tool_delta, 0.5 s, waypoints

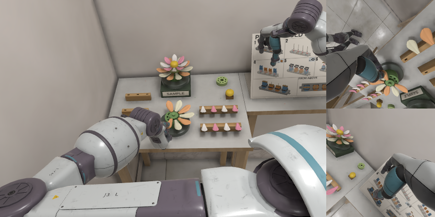R 357 678 901, 0 100 0, -25 0 97, 46, tips 22 12 153, 22 103 155, 8 54 93. L -77 844 690, 31 45 84, -4 -87 48, 0, tips 21 -48 153, 25 -69 154, 9 -56 79. Base. Camera 928, -8 72 69, 99 11 0

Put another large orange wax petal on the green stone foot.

R500500500500500500499t500500500i500500500m500500500 L501495504516503500500t501491497i502510497m500500500 B500500500
